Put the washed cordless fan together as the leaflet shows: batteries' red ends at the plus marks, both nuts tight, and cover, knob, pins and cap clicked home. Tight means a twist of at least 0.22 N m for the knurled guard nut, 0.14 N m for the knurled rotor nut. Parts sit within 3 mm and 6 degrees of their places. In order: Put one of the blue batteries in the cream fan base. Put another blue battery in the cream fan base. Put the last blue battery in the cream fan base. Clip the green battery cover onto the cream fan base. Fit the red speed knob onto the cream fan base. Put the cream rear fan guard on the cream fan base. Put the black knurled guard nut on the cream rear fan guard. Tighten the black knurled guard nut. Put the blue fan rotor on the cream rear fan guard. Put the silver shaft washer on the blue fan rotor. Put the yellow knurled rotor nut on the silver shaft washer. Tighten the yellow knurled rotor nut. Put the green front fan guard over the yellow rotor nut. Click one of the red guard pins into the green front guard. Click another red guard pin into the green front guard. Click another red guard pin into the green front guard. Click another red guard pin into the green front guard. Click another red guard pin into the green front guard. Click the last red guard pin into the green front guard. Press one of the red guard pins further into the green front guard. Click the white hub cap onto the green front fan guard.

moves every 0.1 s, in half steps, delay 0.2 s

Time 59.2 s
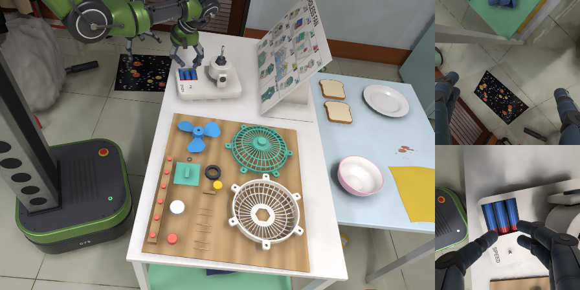C552 R501666470518597514598482500025t500478645i512520647m488520647e437599411 L450710546532592522424539448126t500575645i512426647m488426647e385604504

R505484400507584515500
R506490405504584518500
R506492411503584520500
R506494415502586520500
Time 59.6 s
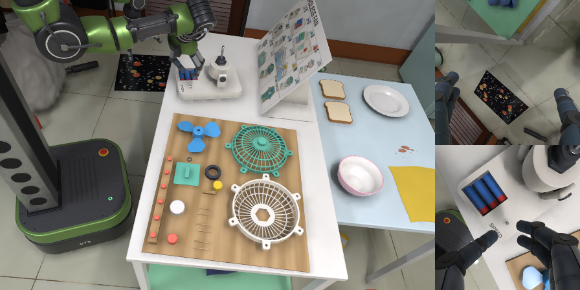C552 R502662453519598512588489454025t500478645i512521647m488520647e429603401 L450710546532592522424539448126t500575645i512426647m488426647e385604504

R506496417502586518500
R503498418500586517500
R505498419501586515500
R504500421500586513500
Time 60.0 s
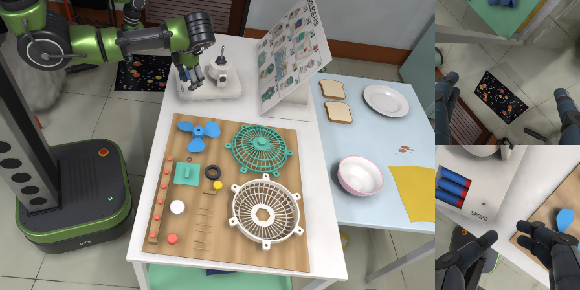C552 R503661438511599506556499417025t500478645i512521647m488520647e423604397 L450710546532592522424538448126t500575645i512426647m488426647e385604504

R504502421500586511500
R504502421499586510500
R504504421499588508500
R504504421500588506500
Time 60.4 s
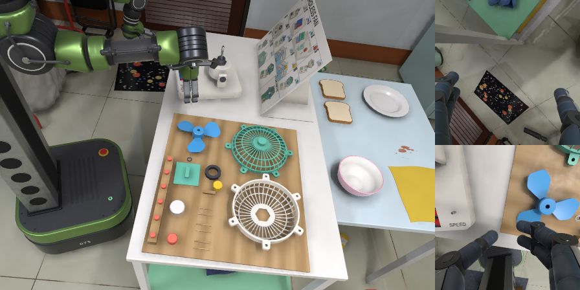C552 R504661425504600502508502400025t500478645i512521647m488520647e417604394 L450710546532592522424539448126t500575645i512426647m488426647e385604504

R502506420501588504500
R504506417499586504500
R504508417497586503500
R505508413497588501500
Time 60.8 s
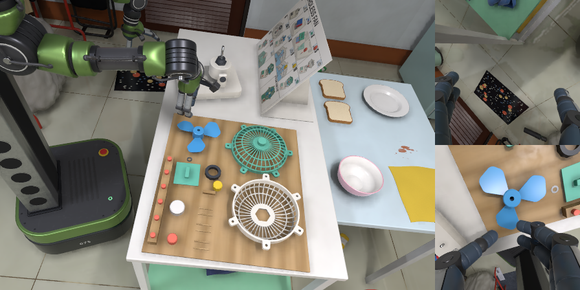C552 R505662411500600502457502410025t500478645i512521647m488520647e410604394 L450710546532592522424539448126t500575645i512426647m488426647e385604504

R504510410497588501500
R504512404498588499500
R503516401498586499500
R503520399498582499500
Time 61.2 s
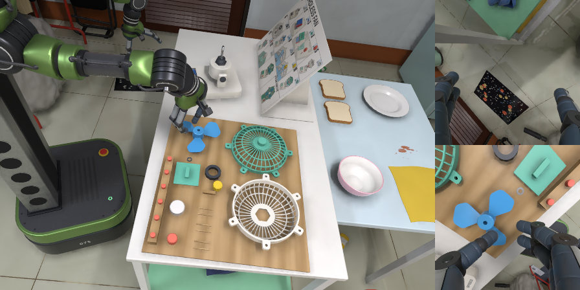C552 R506664396499600501418500443025t500478645i512521647m488520647e406604394 L450710546532592522424539448126t500575645i512426647m488426647e385604504

R505522402498576499500
R505526413496562499500
R504532429496546501500
R501534454496528501500
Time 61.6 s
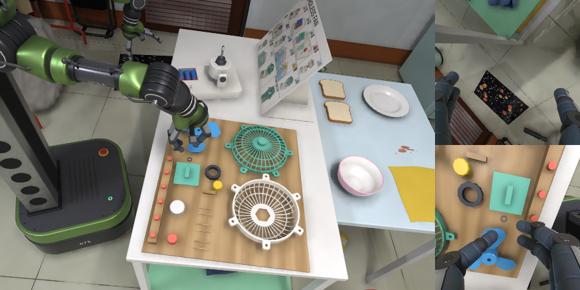C552 R507668379500600502401500488025t500478645i512521647m488520647e406604395 L450710546532592522424539448126t500575645i512426647m488426647e385604504

R500532477
R496522492
hold
R498502499500500500500
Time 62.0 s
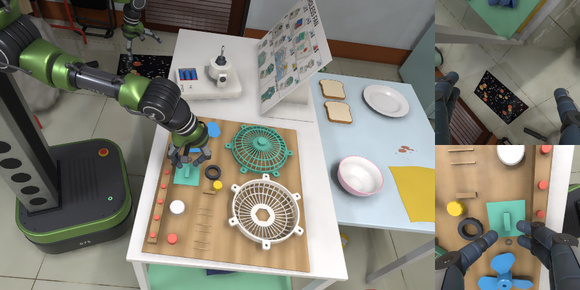C552 R507673372499600500400499504025t500478645i512521647m488520647e407604395 L450710546532592522424539448126t500575645i512426647m488426647e385604504

hold
hold
hold
R500510500501500498500
R499522502
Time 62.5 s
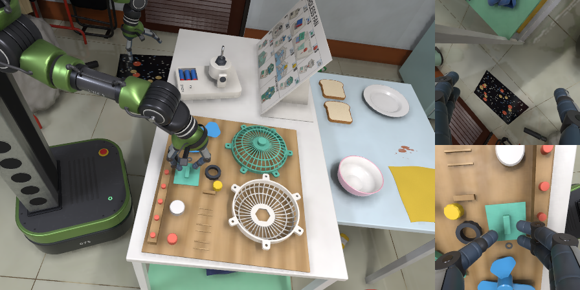C552 R507674372499600500400499505025t500478645i512521647m488520647e408604395 L450710546532592522424539448126t500575645i512426647m488426647e385604504

R499532502
R497534501499500497500
R500532500
R498528499
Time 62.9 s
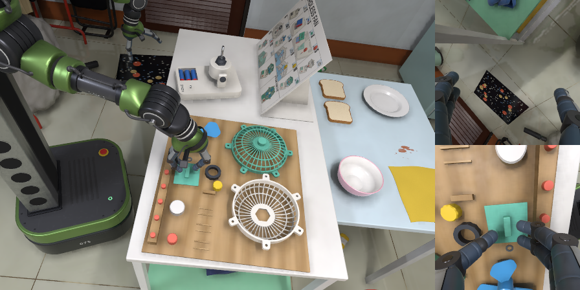C552 R507678372500600501400500505025t500478645i512521647m488520647e408604395 L450710546532592522424539448126t500575645i512426647m488426647e385604504

R498520499
hold
hold
hold
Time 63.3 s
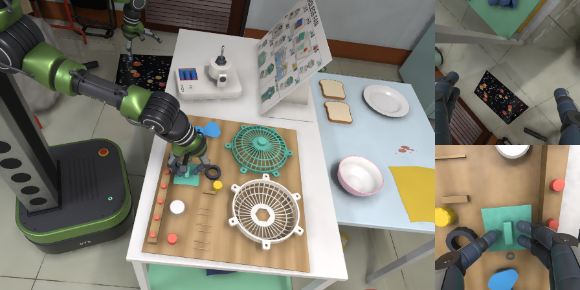C552 R507682372501600500400501505025t500478645i512521647m488520647e409604394 L450710546532592522424539448126t500575645i512426647m488426647e385604504

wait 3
Rm500501500
R499500502
hold
Rm500501500
R498500499
hold
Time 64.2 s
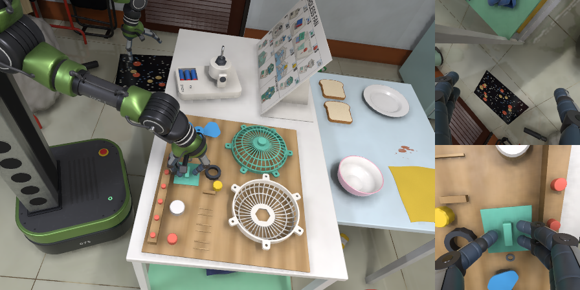C552 R507683372501600500400501505025t500478645i512520647m488521647e409604394 L450710546532592522424539448126t500575645i512426647m488426647e385604504

Rt500503500i500496500m500496500
Rt500504500i500495500m500495500
Ri500495500m500495500
Rt500504500i500495500m500495500
Rt500504500i500495500m500495500
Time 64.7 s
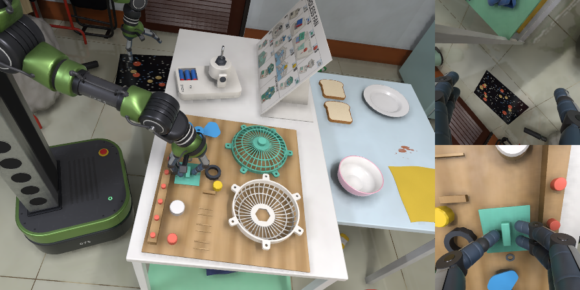C552 R507683372501600500400501505018t500482645i512517647m488517647e409604394 L450710546532592522424539448126t500575645i512426647m488426647e385604504

Rt500499500i500495500m500495500
Rt500501500i500499500m500499500
Rt500510496i500494497m500494497
Rt500521491i500486494m500486494
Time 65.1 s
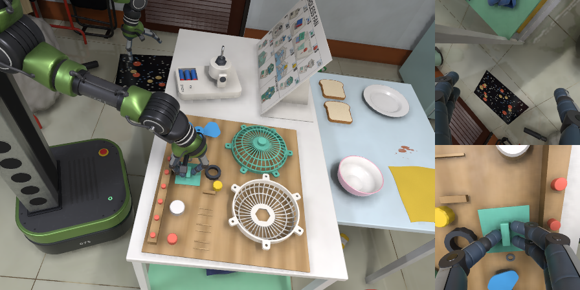C552 R507683372501600500400501505013t500482645i512512647m488512647e409604394 L450710546532592522424539448126t500575645i512426647m488426647e385604504

Rt500524487i500481491m500481491
R498496499t500522488
R497482501500494500500t500521489
R499464504500484500500
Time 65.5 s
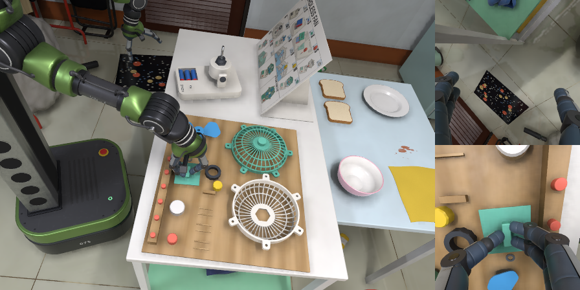C552 R507683372501600500400501505006t500488643i512511646m488511646e409604394 L450710546532592522424539448126t500575645i512426647m488426647e385604504

R497448508499464497500t500520490i500481491
R497442514498446493500
R497440522496428488500
R496440530495418485500
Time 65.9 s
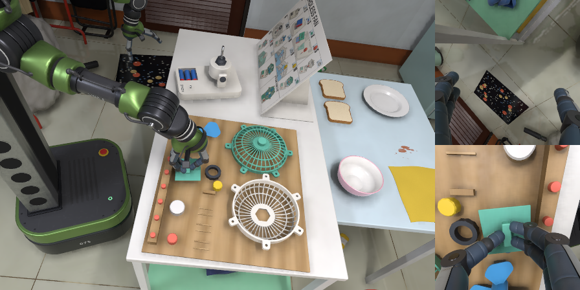C552 R507676373502600500401502488006t500488643i512511646m488511646e407604395 L450710546532592522424539448126t500575645i512426647m488426647e385604504

R496444537492414480500
R494448540489414477500
R493456544487414476500
R492460546485414478500
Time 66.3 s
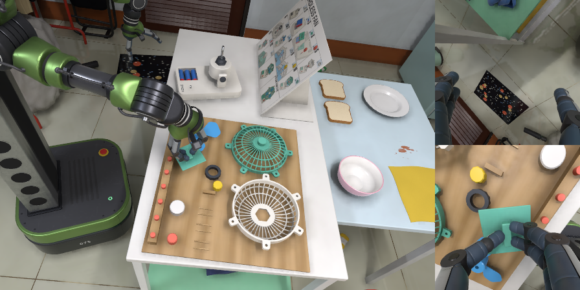C552 R507666379513599498419509442006t500488643i512511646m488511646e403604396 L450710546532592522424539448126t500575645i512426647m488426647e385604504

R494466547484412480500
R494470547482412479500
R494474547479414480500
R492476546478414479500
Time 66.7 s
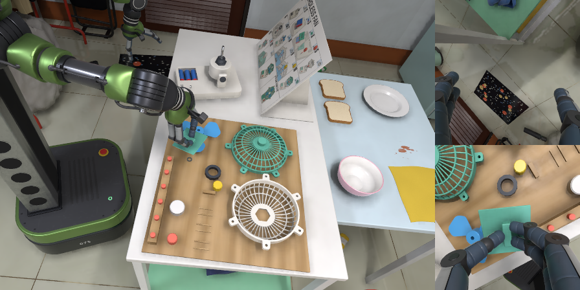C552 R506660387527596498459509409006t500488643i512511646m488511646e401604397 L450710546532592522424539448126t500575645i512426647m488426647e385604504

R492480548477416481500
R492482548474416483500
R492484546472416482500
R494486547471416481500
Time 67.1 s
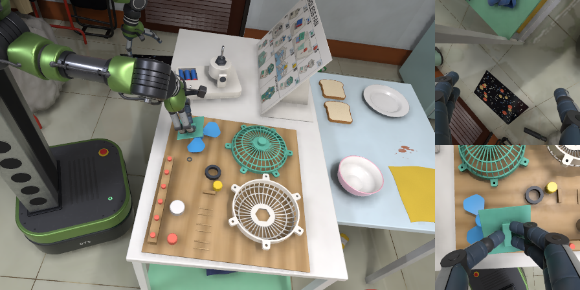C552 R506656395538592501509497400006t500488643i512511646m488511646e401604396 L450710546532592522424539448126t500575645i512426647m488426647e385604504

R494488547469418481500
R494490547469418481500
R493490544466418482500
R493490544464418483500
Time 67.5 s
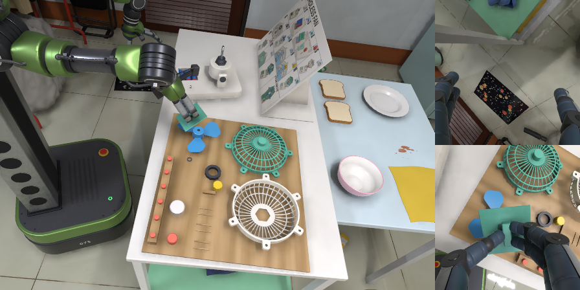C552 R505654404548588505553476419006t500488643i512511646m488511646e402604394 L450710546532592522424539448126t500575645i512426647m488426647e385604504

R493492544464420483500
R494494547462420482500t500520491m500481491
R495496545461422484500
R495496545460422486500
